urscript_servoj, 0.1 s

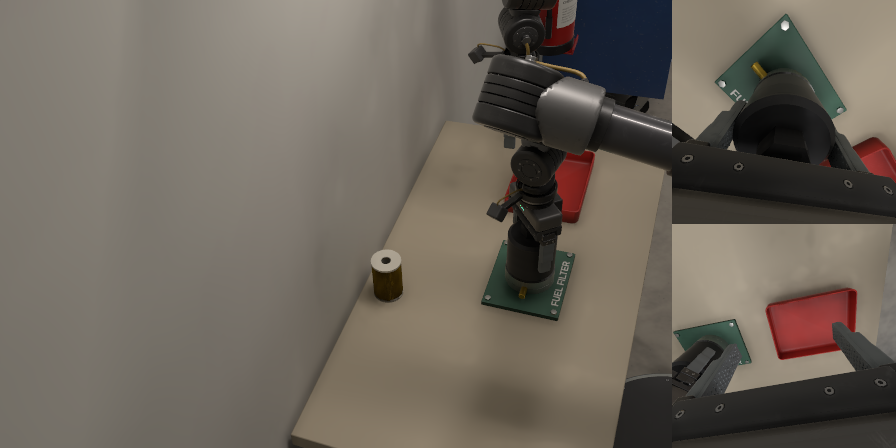R joints 122 27 -125 132 -58 8 -158, 405 -208 197, 0 0 -100, -23 -97 0, 110. L joints 108 -8 -127 116 -48 0 -129, 380 19 86, 0 0 -100, 41 -91 0, 87. Torso joints 809. Camera 493 1133 1187, 16 -72 -68, -99 -12 -10
servoj([2.1220, 0.4730, -2.1840, 2.3110, -1.0063, 0.1480, -2.7534]) # right
rq_move(0) # right
servoj([1.8771, -0.1315, -2.2160, 2.0193, -0.8303, 0.0078, -2.2445]) # left
rq_move(54) # left
set_torso([0.809])

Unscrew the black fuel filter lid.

servoj([1.8764, -0.1311, -2.2165, 2.0179, -0.8301, 0.0083, -2.2461]) # left
rq_move(77) # left
